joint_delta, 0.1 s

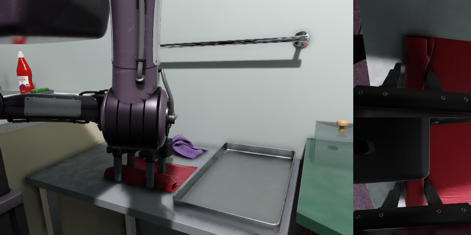R joints -7 -2 -24 88 -8 -91 -56, 337 -52 739, -17 0 -98, 98 -2 -17, 47. L joints -7 -1 -24 89 -2 -92 -66, 335 61 739, -18 1 -98, 98 -3 -18, 47. Torso joints 811. Base. Camera -257 -432 1104, 86 44 -25, 44 -90 -4

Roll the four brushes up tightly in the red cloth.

R507498502496499501499507 L509499502495499500500507 B500500500
